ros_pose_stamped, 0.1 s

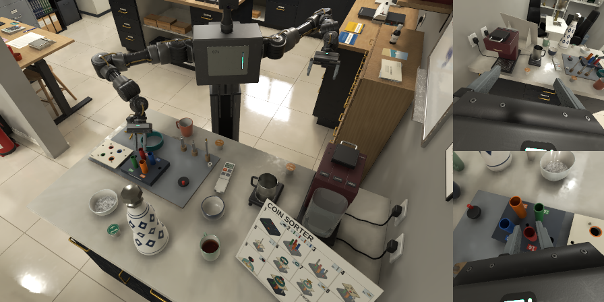R 530 -455 120, 71 -4 -70, -5 -100 0, 31. L 339 432 362, 84 -41 -36, -46 -88 -8, 110. Base. Camera 1453 -108 1090, -67 5 -74, 8 100 0
right_pose: {position: {x: 0.5303, y: -0.4547, z: 0.1200}, orientation: {x: 0.923, y: -0.023, z: 0.384, w: 0.011}}
right_gripper: {position: 0.0309}
left_pose: {position: {x: 0.3386, y: 0.4316, z: 0.3616}, orientation: {x: 0.796, y: -0.219, z: 0.554, w: 0.103}}
left_gripper: {position: 0.1100}
base: {forward: 0.0000, left: 0.0000, turn_left: 0.000}

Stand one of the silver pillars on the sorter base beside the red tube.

right_pose: {position: {x: 0.5253, y: -0.4405, z: 0.1419}, orientation: {x: 0.923, y: 0.010, z: 0.384, w: -0.003}}
right_gripper: {position: 0.0286}
left_pose: {position: {x: 0.3384, y: 0.4320, z: 0.3614}, orientation: {x: 0.796, y: -0.219, z: 0.554, w: 0.103}}
